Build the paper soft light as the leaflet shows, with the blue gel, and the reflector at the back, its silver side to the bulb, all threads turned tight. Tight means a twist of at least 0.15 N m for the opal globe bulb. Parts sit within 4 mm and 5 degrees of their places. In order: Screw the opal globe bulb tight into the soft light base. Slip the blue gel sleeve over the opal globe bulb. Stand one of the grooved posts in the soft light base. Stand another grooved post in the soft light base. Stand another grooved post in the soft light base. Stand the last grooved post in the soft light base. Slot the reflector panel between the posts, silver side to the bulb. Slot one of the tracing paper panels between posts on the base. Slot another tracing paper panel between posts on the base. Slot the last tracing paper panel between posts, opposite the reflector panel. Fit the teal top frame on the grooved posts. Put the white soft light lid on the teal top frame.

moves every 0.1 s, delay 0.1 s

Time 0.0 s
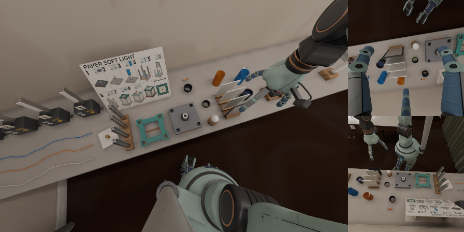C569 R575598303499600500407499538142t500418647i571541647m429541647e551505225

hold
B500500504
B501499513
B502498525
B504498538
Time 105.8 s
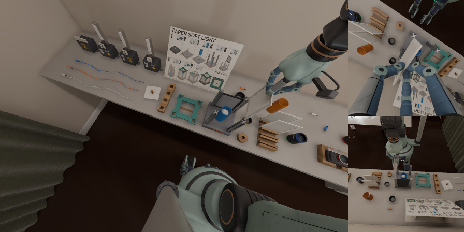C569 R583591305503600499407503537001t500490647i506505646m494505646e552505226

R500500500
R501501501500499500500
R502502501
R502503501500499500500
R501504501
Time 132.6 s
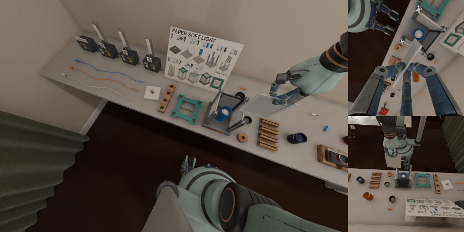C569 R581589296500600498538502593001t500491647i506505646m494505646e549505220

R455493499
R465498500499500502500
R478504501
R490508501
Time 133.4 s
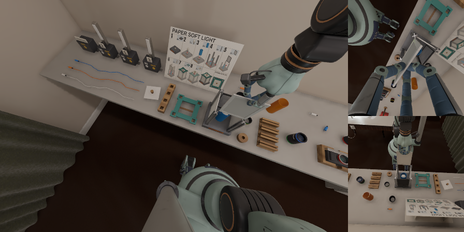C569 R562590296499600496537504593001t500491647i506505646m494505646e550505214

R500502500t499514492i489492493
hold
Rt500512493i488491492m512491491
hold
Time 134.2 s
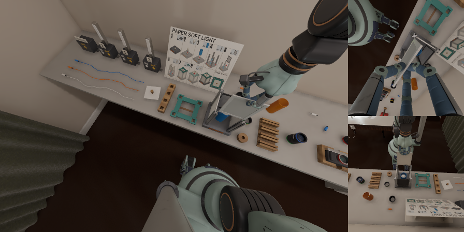C569 R562591296499600496537504593001t500491647i506506646m495506646e550505214

R498503498
R499503498
R500504499
R500505500
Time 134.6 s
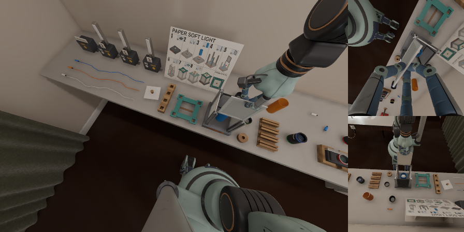C569 R562592295499600496537504593001t500491647i506506646m495506646e550505214

R500505501
R500504500
R500504500
R500505500
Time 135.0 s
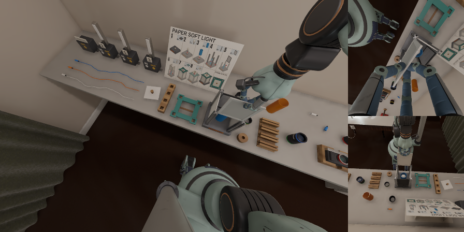C569 R562594295499600496537504593001t500491647i506506646m495506646e550505214

R500505500
R500504500
R500504500
R500503500
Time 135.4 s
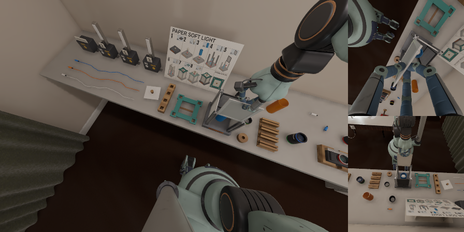C569 R562596295499600496537504593001t500491647i506506646m495506646e550505215

R500502500
hold
hold
hold
R501505501499499501500
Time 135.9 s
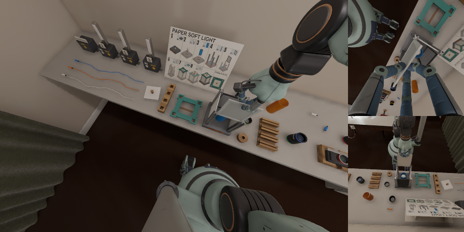C569 R562597295499600496537504593001t500491647i506506646m495506646e550505216

R502511502499499502500
R503518503498499502500
R503523502498499502500
R501532501
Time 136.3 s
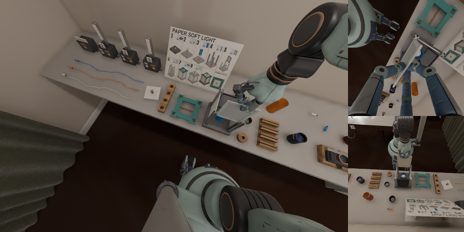C569 R562602296496600495536506593001t500491647i506506646m495506646e550505219

R500539500
R500542500
R500543501
R500540501
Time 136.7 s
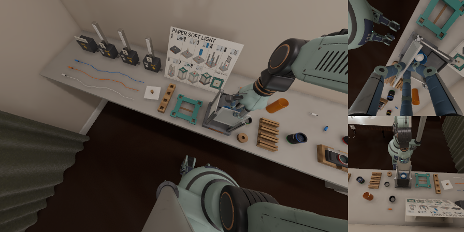C569 R563618296495600493536508593001t500491647i506506646m495506646e552506229

R500535500
R499526499
R499515500t500512494i489492492m511491492
R500507500t500506496i494494495m506494495
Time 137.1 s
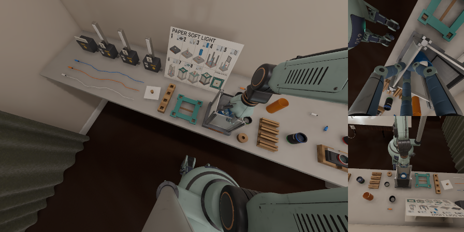C569 R563632296495600493536508593001t500491647i506506646m495506646e554508239

R500503500t500497499i503500499m496500499
Rt500490500i510504501m489504501
Rt500490500i511505501m488505501
Rt500492500i510505501m490505501
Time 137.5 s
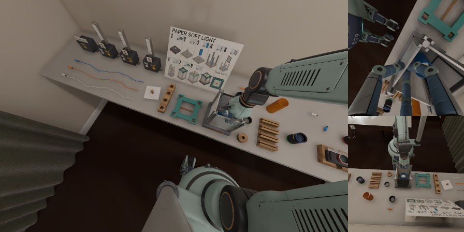C569 R563635296496600494536508593007t500487646i509506645m491506645e555509241

Rt500497500i504502501m495502500
Rm499500500
R500498500t500493500i507504500m493504500
R500490500t500486500i513507500m487507500
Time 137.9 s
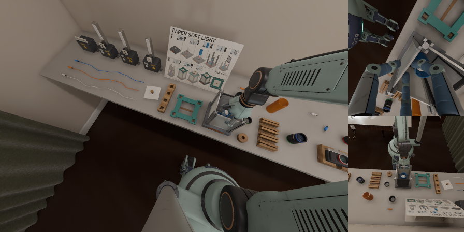C569 R563635296496600494536507593025t500479646i518510647m482510646e555509241

R500482500m488507500
R497478502
R490479506
R475484515501500499500
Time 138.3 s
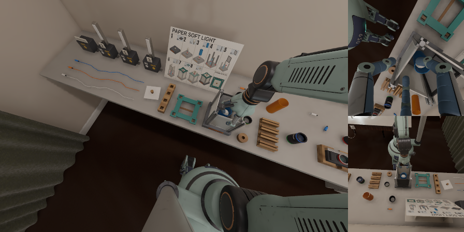C569 R562629296496600494536507593052t500466646i529517647m471517646e553507236

R462492522
R454501525501500500500
R453511523502500500500
R455522519502500499500
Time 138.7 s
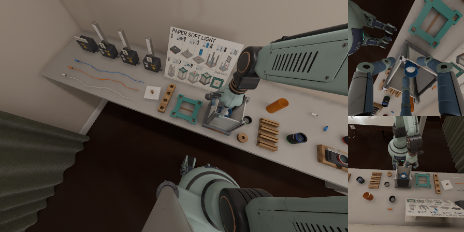C569 R550624303497600495536506593054t500465646i530517647m470517646e552508239

R458530516502500499500
R462536513503500500500
R465541511
R467544509502500500500
